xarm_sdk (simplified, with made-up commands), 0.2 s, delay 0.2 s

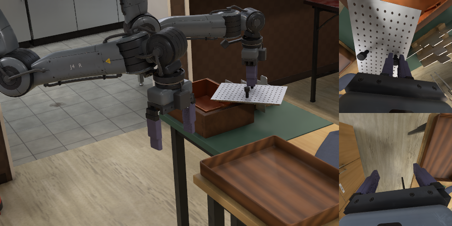R 463 3 260, 0 0 -100, 0 100 0, 94. L 217 613 143, 0 0 -100, -44 90 0, 17. Base. Camera 1261 -749 807, -67 62 -41, 70 71 -6
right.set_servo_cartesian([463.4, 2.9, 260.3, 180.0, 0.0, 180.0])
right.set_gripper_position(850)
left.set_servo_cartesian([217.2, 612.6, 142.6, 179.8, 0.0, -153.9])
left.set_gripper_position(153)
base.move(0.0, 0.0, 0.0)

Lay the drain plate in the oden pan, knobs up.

right.set_servo_cartesian([463.7, 3.1, 260.3, 180.0, 0.0, 180.0])
left.set_servo_cartesian([176.6, 613.5, 143.5, 180.2, 0.0, -180.0])
left.set_gripper_position(0)
base.move(0.0, -0.2, 0.0)
